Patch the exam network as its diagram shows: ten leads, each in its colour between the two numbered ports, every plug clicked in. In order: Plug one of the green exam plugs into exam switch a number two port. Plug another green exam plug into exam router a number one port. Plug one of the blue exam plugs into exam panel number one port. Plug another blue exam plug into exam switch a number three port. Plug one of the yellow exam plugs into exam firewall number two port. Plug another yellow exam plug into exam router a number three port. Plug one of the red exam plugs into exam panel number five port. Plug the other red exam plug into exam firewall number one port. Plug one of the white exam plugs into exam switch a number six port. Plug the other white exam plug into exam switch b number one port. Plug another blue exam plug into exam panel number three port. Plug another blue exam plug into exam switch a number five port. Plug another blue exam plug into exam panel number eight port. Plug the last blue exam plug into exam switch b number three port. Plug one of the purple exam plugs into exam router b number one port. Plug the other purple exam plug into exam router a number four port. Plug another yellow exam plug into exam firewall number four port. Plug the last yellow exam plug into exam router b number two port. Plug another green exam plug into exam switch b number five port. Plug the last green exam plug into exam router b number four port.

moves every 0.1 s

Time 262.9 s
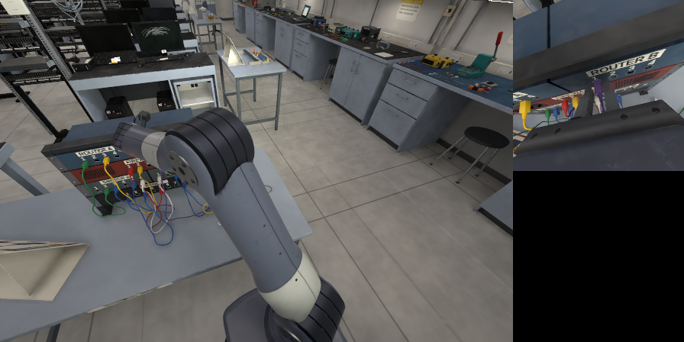C545 R404611388477571567594500533021e481540301 E480545

R506489488
R508488485
R510488485500501500500
R515495488500502500500
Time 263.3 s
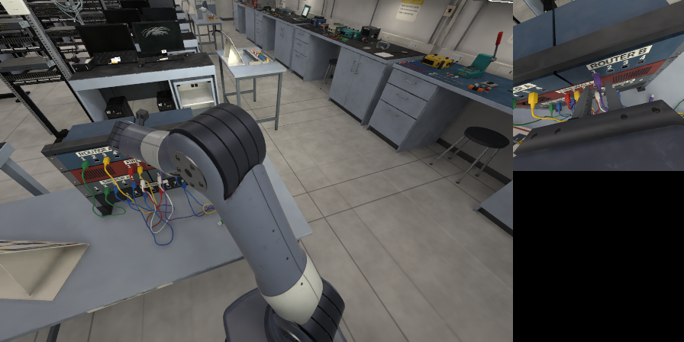C545 R406607382476570567594500533026e485536297 E480545

R520504494500502500500
R526515501500503500500
R532524508500505500500
R535530512500505500500
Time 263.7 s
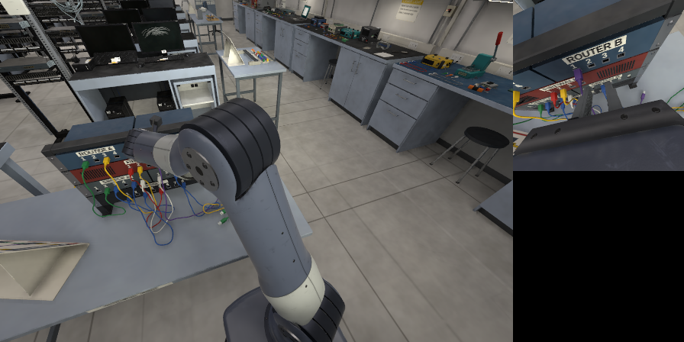C545 R417613383480570568596500528026e488534296 E480545

R536532513500505500500
R536533512500505500500
R536533512500505500500
R537534513500506500500
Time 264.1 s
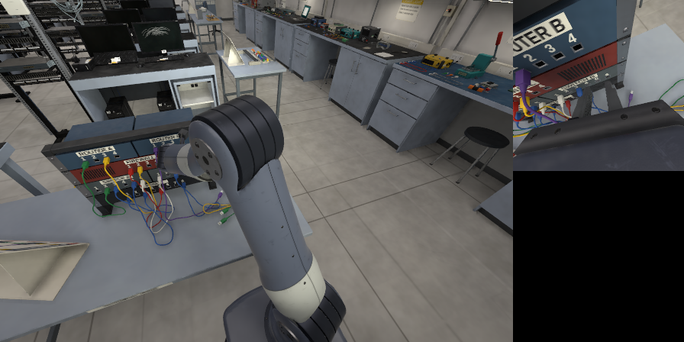C545 R432627388485570570598500521026e490535301 E480545

R537533513500506500500
R536533512500505500500
R536533512500505500500
R534531511500505500500
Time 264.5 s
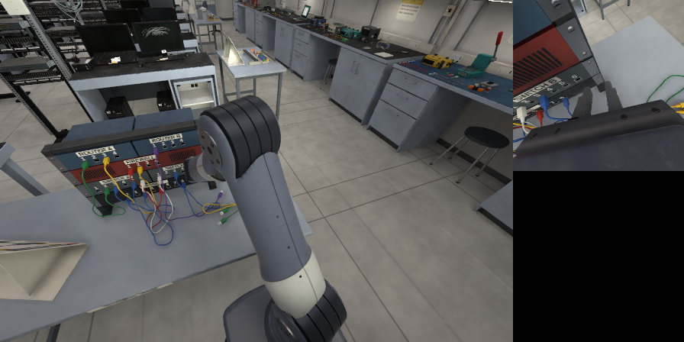C545 R448642394491570570599500513026e490539309 E480545

R530527510500505500500
R523520507
R516513504500502500500
R509507502
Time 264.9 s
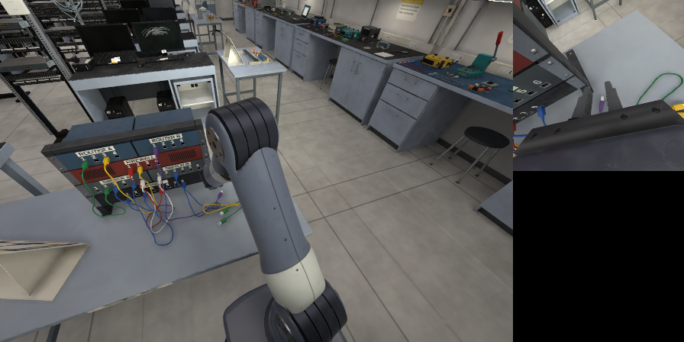C545 R458652397494570571600501508026e490542315 E480545

R504502501500501500500
hold
hold
hold
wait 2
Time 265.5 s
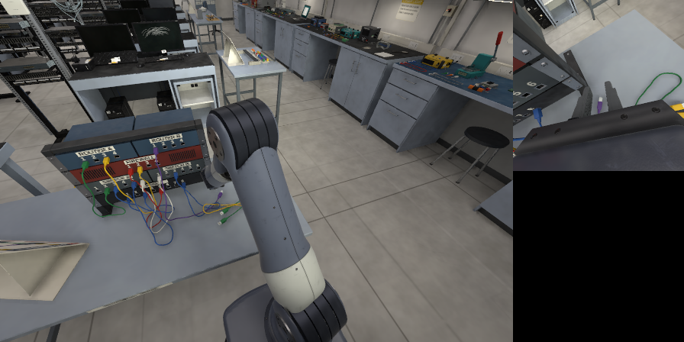C545 R458652398495570571600500507026e490543316 E480545

R500500500
hold
hold
hold
R500502498500501500500
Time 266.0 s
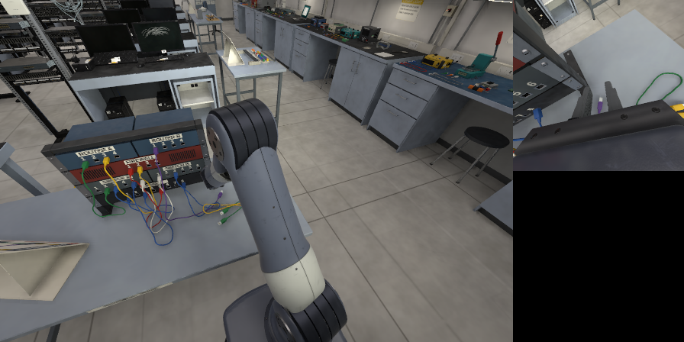C545 R458653398495570571600500507026e490543316 E480545

R499507498500503500500
R497514497500507500500
R496519496500509500500
R495522495500510500500
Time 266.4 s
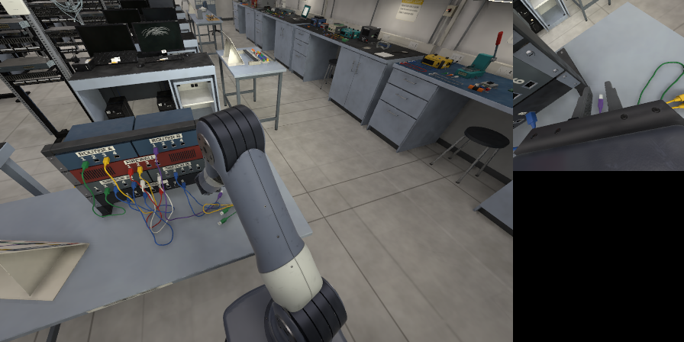C545 R456660397502571571600500496026e485547318 E480545

R495523495500510500500
R494525494500511500500
R494524494500511500500
R495523494500510500500
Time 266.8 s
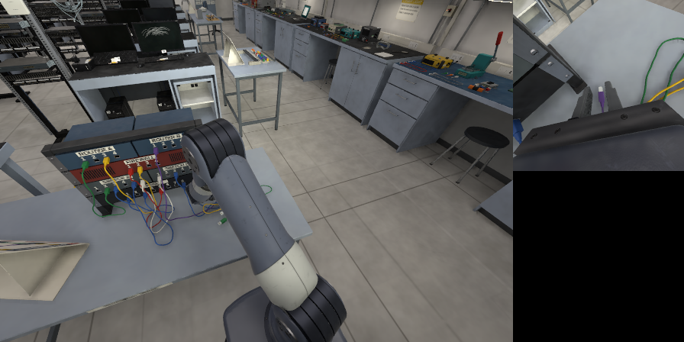C545 R454671394514571569598500480026e476555321 E480545

R496521495500509500500
R497516496499507500500
R498510497499505500500
R500504498
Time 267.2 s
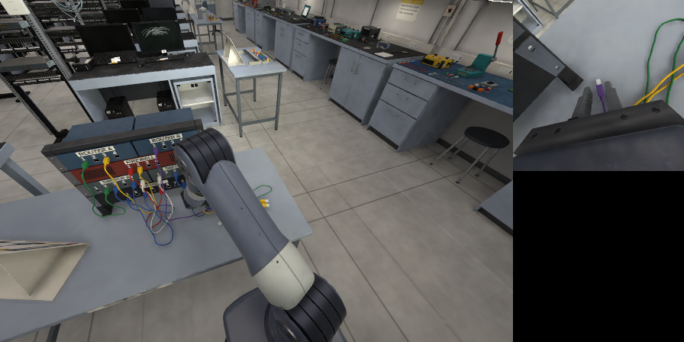C545 R452677393521571567596500471026e470562323 E480545

hold
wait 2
R501500500
R501501500
R501503501
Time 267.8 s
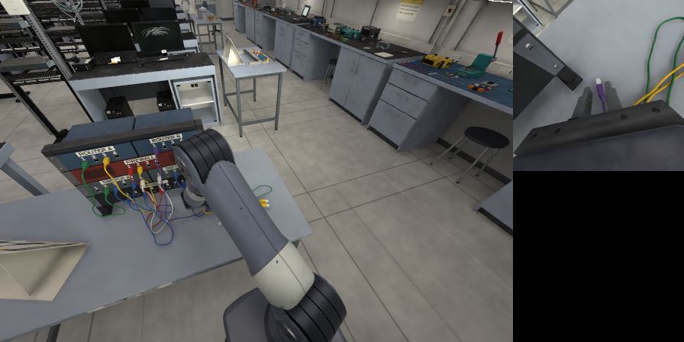C545 R452677393521571567596500471026e470562323 E480545

R501504501501500500500
R501505500
R501505500
R501505500
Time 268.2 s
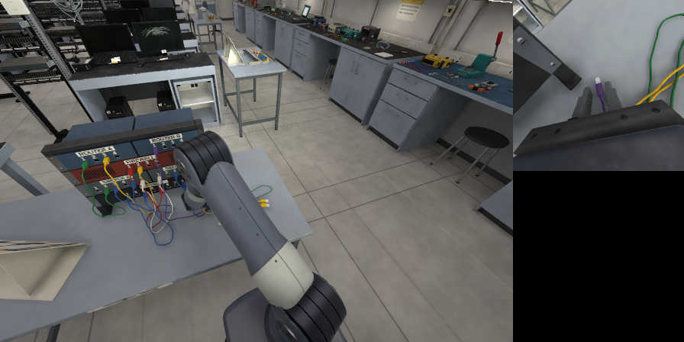C545 R452680393521570568596500471026e469564324 E480545

R502504500
R501504500
R501504500
R501503500
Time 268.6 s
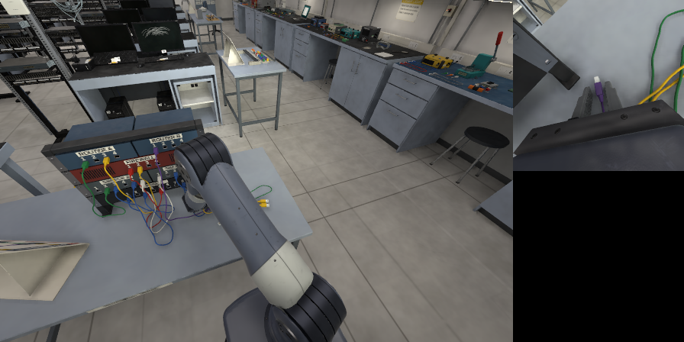C545 R452682394521570568596500471026e468566325 E480545

hold
R501499500
R501499500500500500474
hold
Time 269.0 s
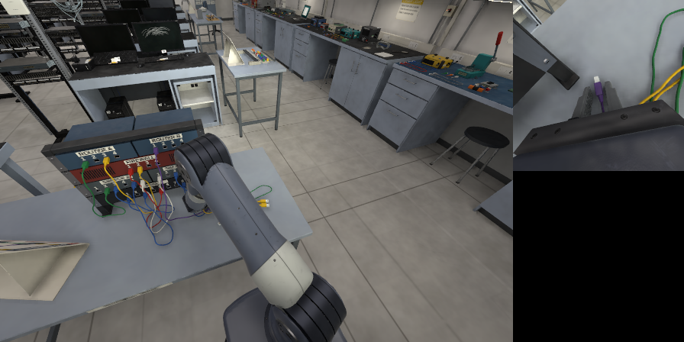C545 R452682394521570568596500471022e468566325 E480545

hold
hold
hold
hold
R501495499
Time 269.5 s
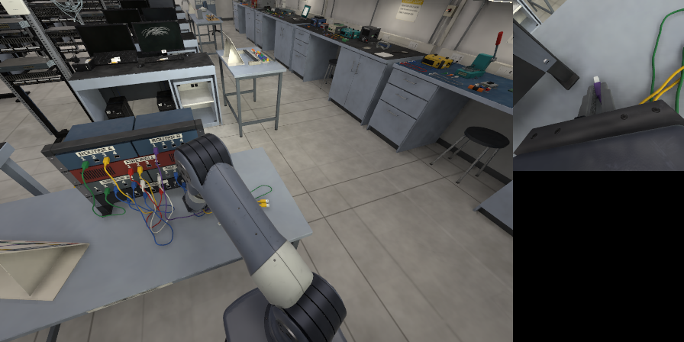C545 R452682394521570568596500471012e468566326 E480545

R501491499
R500483499500500501500
R500476498499499501500
R500467495499498502500
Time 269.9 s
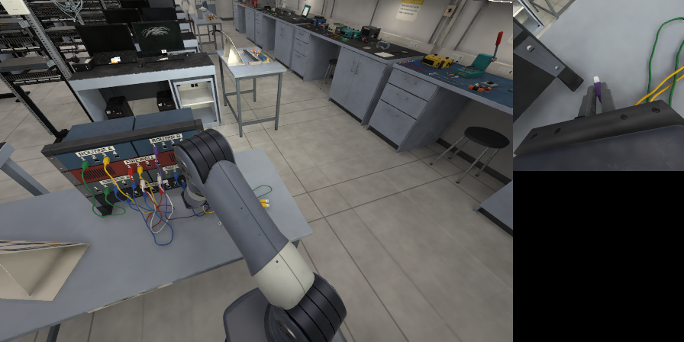C545 R452676393520571567596500471012e471561323 E480545

R500460493498496503500
R499455490497494504500
R498451488496493505500
R497452487496493505500
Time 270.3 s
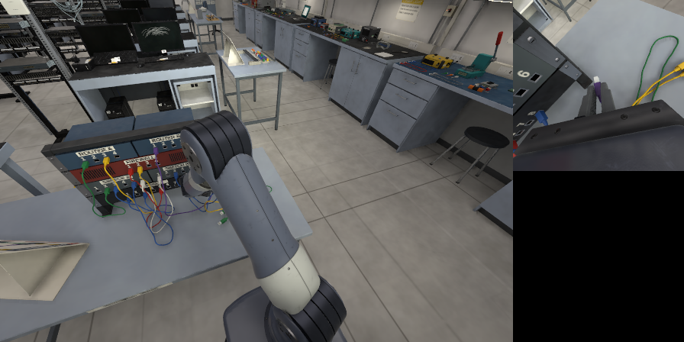C545 R451657389510575566598505479012e481546313 E480545

R497452488496493506500
R498451487496493506500
R498450487496493506500
R497450486496492505500
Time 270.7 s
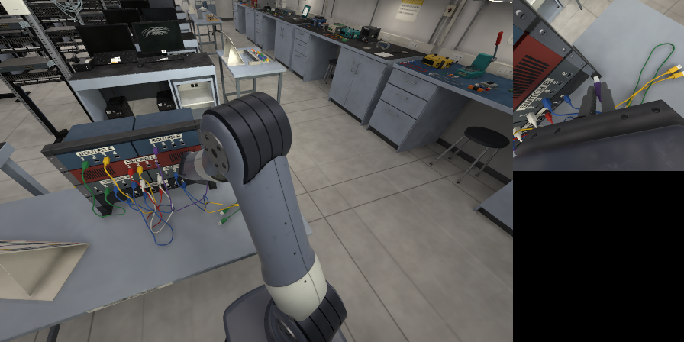C545 R450636384497579562599513489012e494533300 E480545

R497452487496492505500
R497456489497493505500
R498463490497494504500
R499473493498496503500
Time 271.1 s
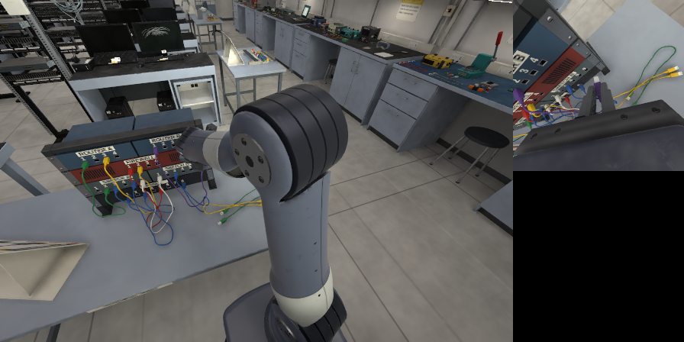C545 R448617379485581557598519499012e504527290 E480545

R500484496499497502500
R500493498
hold
hold
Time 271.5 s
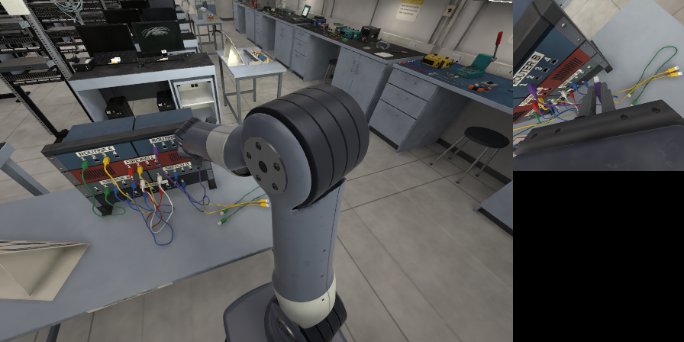C545 R448613378482581555598521501012e507526287 E480545

hold
hold
hold
R502500500
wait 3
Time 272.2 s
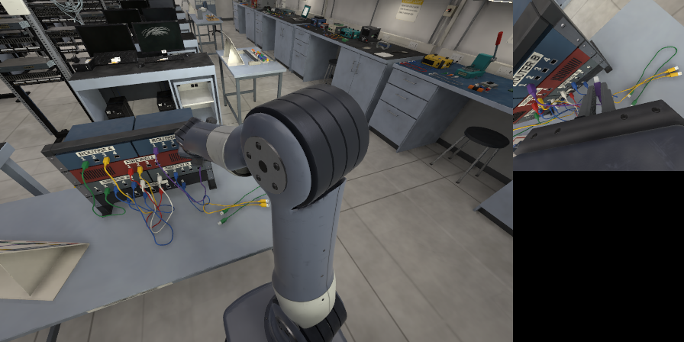C545 R448613378482581555598521501012e507526287 E480545

B500504500
B499515500
B497530499
B496543498
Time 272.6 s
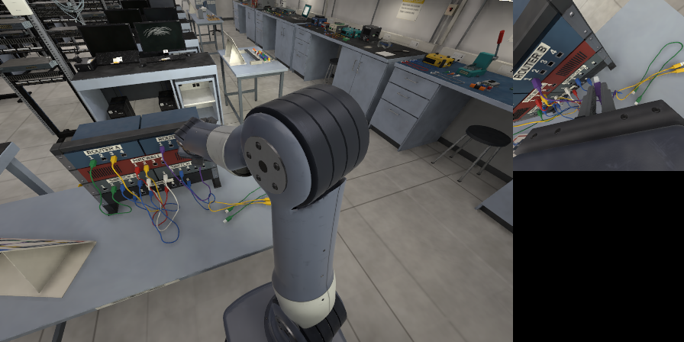C545 R448613378482581555598521501012e508526288 E480545

B496552498
B496556498
B497553498
B497546498
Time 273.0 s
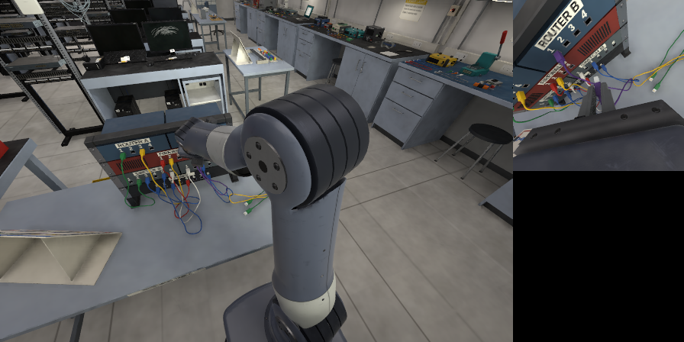C545 R448613378482581556598521501012e509526289 E480545

B498534498
B498518499
hold
hold
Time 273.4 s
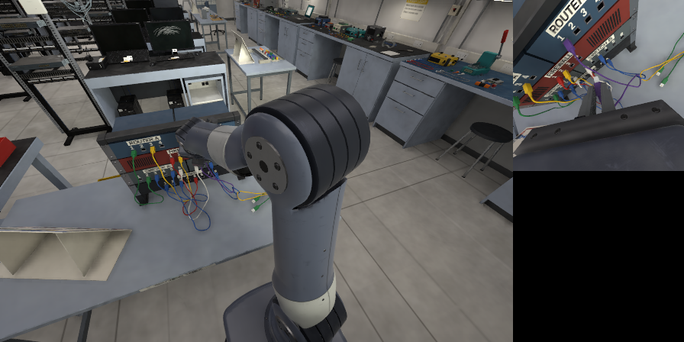C545 R448613378482581555598521501012e507526287 E480545

hold
hold
hold
hold
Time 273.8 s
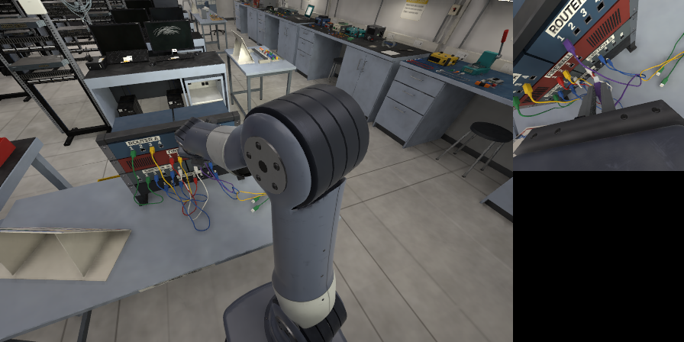C545 R448613378482581555598521501012e507526287 E480545

R501498501500499502500
R500496503500498504500
R500492506499497507500
R499489508498495511500
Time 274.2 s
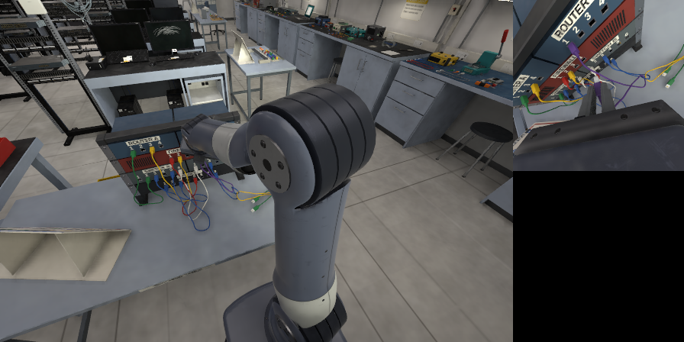C545 R447611380473580554596529504012e508526287 E480545

R499487510497494513500
R499485512497493515500
R498484513497492516500
R498484512497492516500
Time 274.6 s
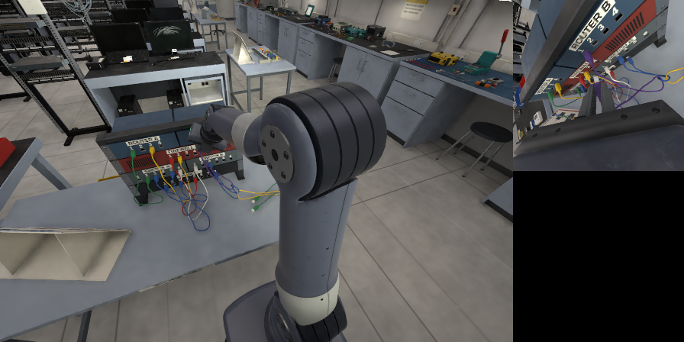C545 R446605385451574546586549512012e511526289 E480545

R498484511497492516500
R497484510497493516500
R493488507497494516500
R489492503497496517500
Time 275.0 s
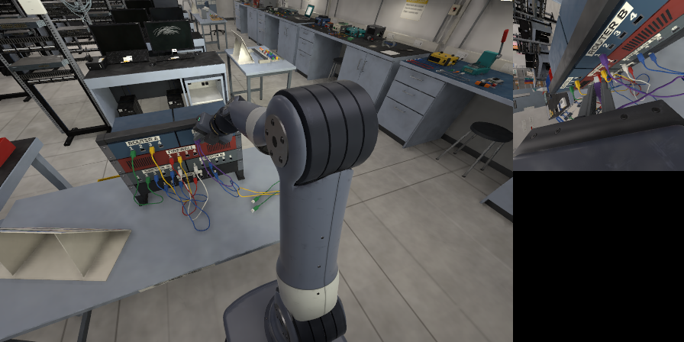C545 R444599389430562537570569517012e512527294 E480545

R484497497498498517500
R480501492498500517500
R477504490498502518500
R477506489498502518500
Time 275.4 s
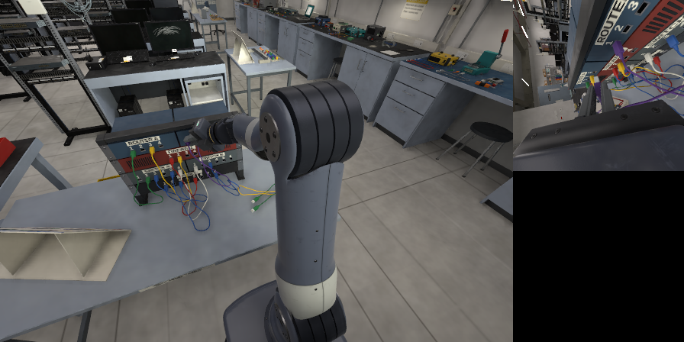C545 R435600386417543536551585514012e510529298 E480545

R477507489498503518500
R477506489497503518500
R478506489497503517500
R477506490496503517500
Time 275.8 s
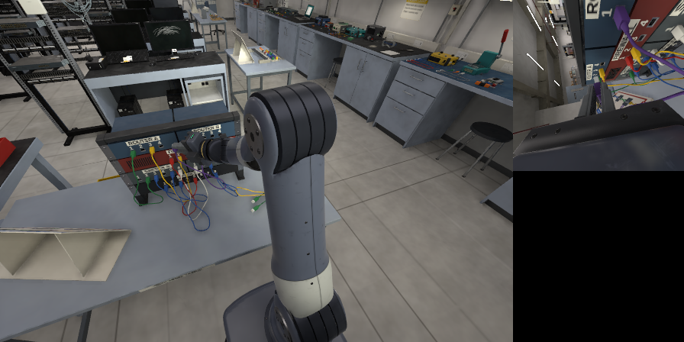C545 R424603381410523538528596508012e506531303 E480545

R478506490496503517500
R479506491496503517500
R482507495496503514500
R484508501497503511500
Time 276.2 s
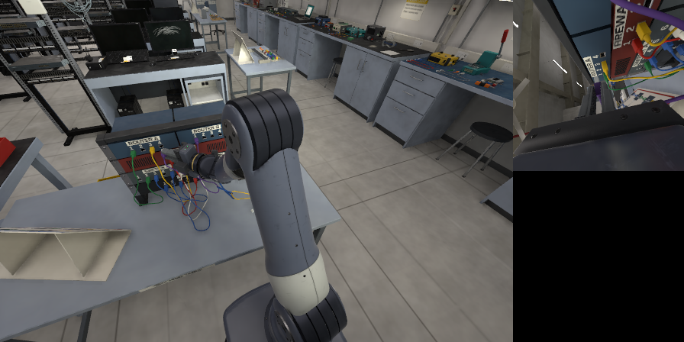C545 R415606378409505541506600501012e498536309 E480545

R487509508498502508500
R489510514499501505500
R492510516
R495509515
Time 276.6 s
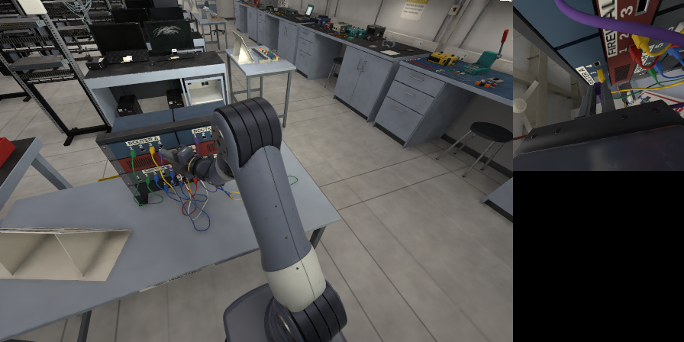C545 R411611384409500542500600500012e492542316 E480545

R497506511
R499503507
R500501503
hold
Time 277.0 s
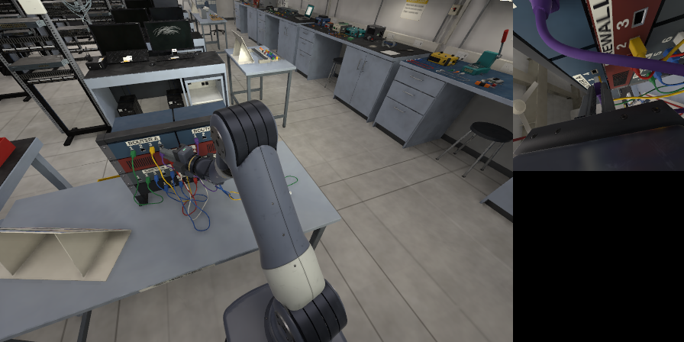C545 R410613387410500543500600500012e490545319 E480545

hold
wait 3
R501498499
hold
hold
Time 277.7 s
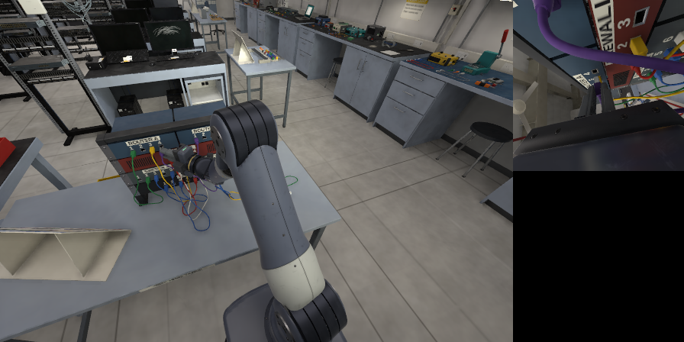C545 R410613387410500543500600500012e490545319 E480545

hold
R501499500
R500499501
R499499503
R498499504
R498499504
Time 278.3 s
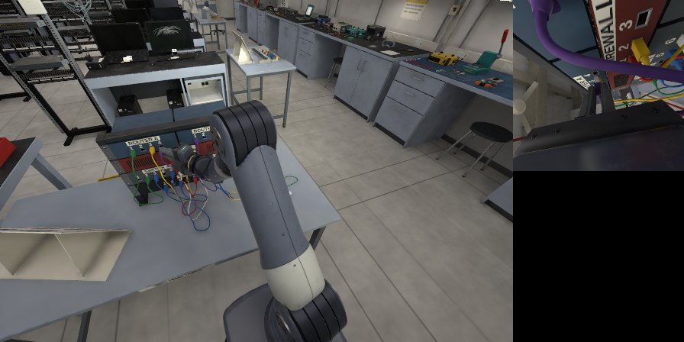C545 R409612388409500543500600500012e490545320 E480545

R499499504
R499500504
R500500503
R500499503
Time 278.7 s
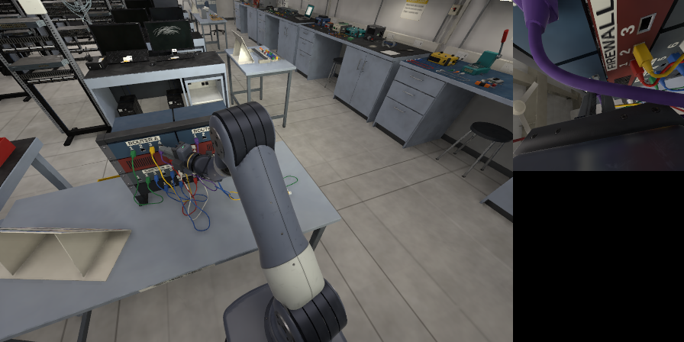C545 R408613390409500542500600500012e490546321 E480545

R500498504
R499499504
R499499504
R499499505
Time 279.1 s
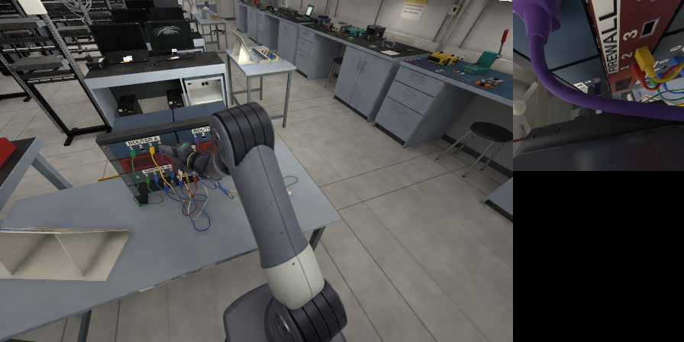C545 R407613392409500542500600500012e489547322 E480545

R499499506
R498499506
R498499507
R497499508
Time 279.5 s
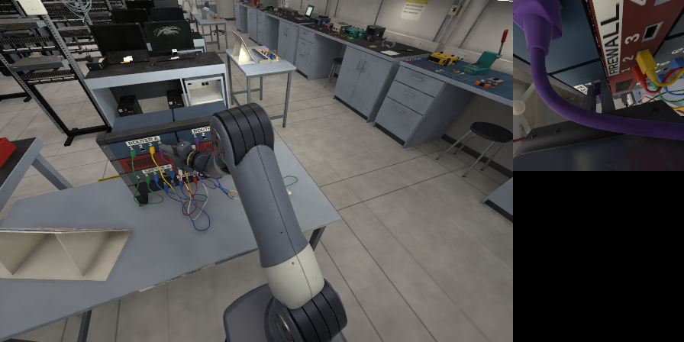C545 R407613393409500542500600500012e489548323 E480545

R497499509
R498499508
R500500500500501500500
hold
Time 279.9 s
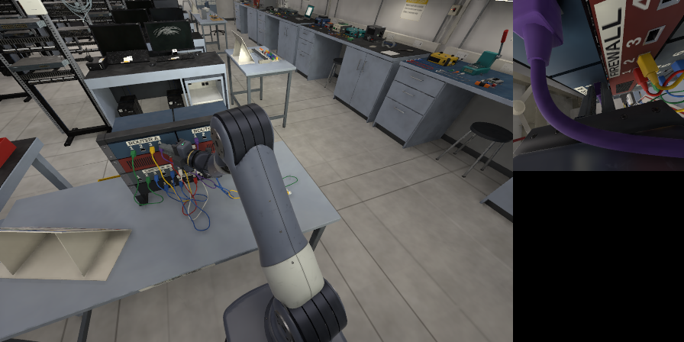C545 R407613394409500542500600500012e489548323 E480545

hold
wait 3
R501499500
R501499498
hold
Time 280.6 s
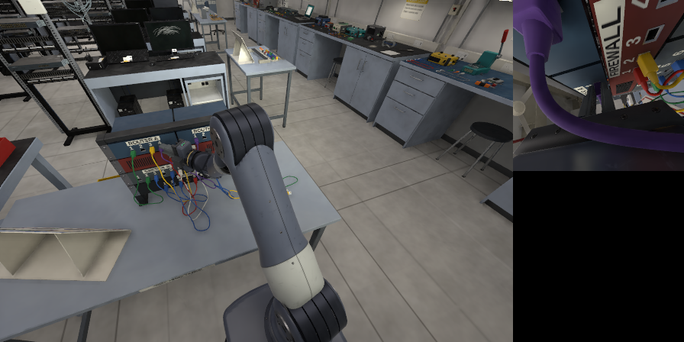C545 R407613393409500542500600500012e489548322 E480545

hold
hold
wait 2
R502499498500500500514
R502499498500500500509
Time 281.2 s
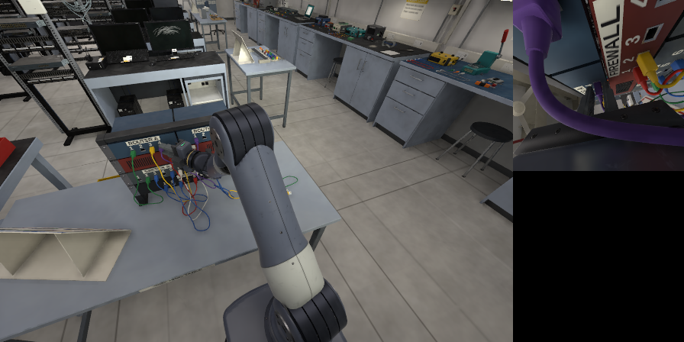C545 R407613393410500543500600500022e489548322 E480545

hold
hold
R502499498
R505499497
R510499494
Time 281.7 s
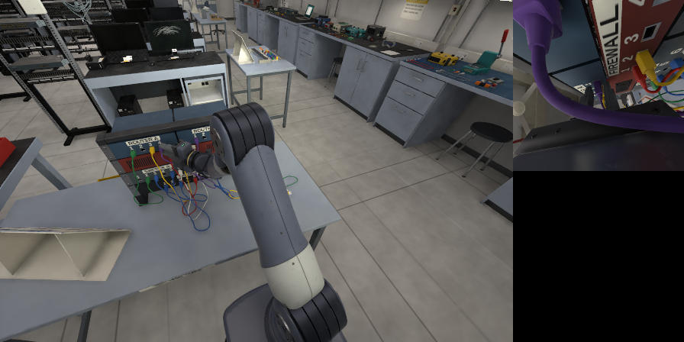C545 R408613393410500543500600500021e490547322 E480545

R515499491
R520498489
R525496489501500499500
R529491492501501496505
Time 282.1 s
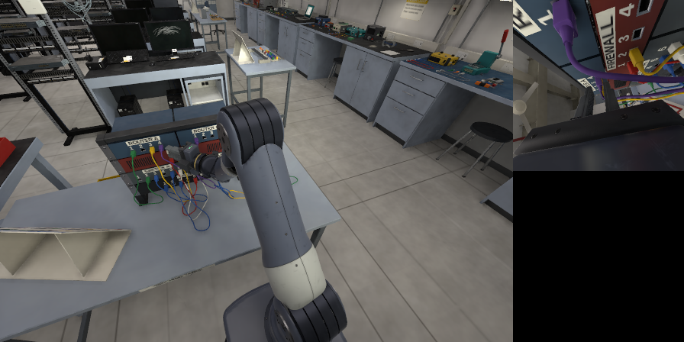C545 R416612389410501543501600500021e494544319 E480545

R533485496501501493500
R537478501502502491500
R538473506503503488500
R540470509503503487500
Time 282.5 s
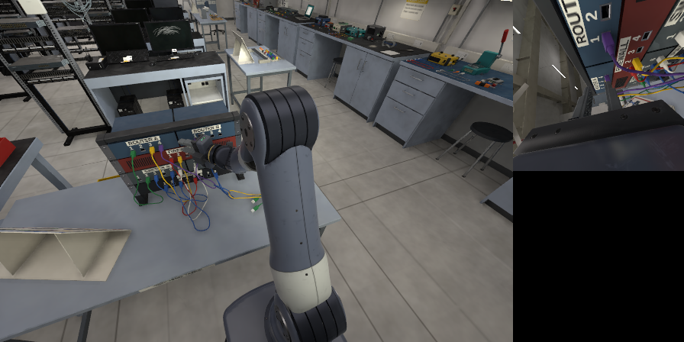C545 R431603389412511546514599503026e505534309 E480545

R541470509503503486500
R541470509502503486500
R541469509501503486500
R540471509500504486500
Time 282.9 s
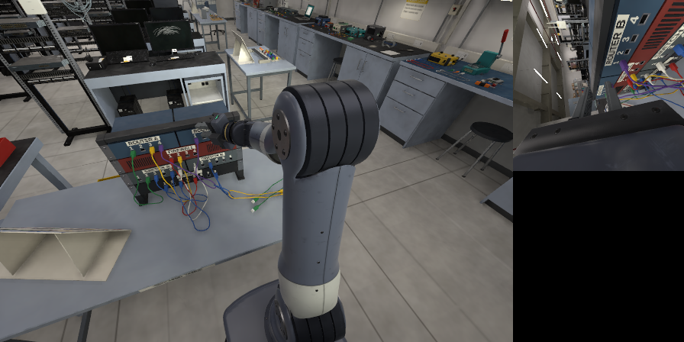C545 R448590393418528550535594505026e515528296 E480545

R540471509500504486500
R540472509499504486500
R539474509499504486500
R537480510499506486500
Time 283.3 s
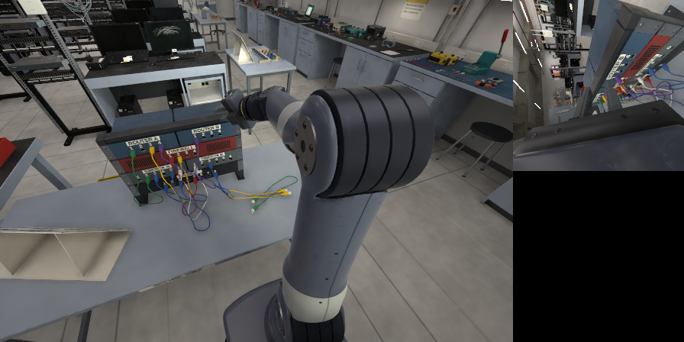C545 R466578397429544554554584502026e519525286 E480545

R533489510498508487500
R527499511498510488500
R522508511498512488500
R520513511498514488500
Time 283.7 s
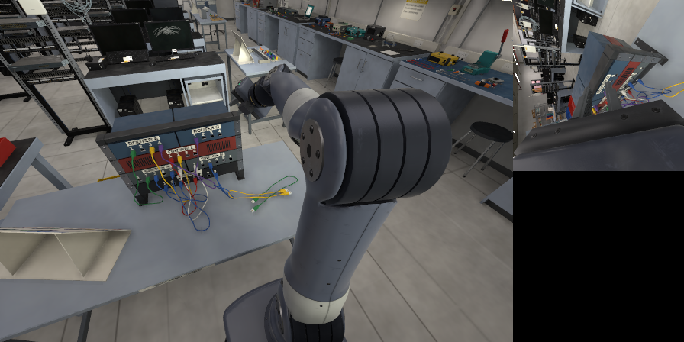C545 R478577402447558562568572490026e519525284 E480545

R519515510497514489500
R519516510496514490500
R519515510496515490500
R519516509496515490500
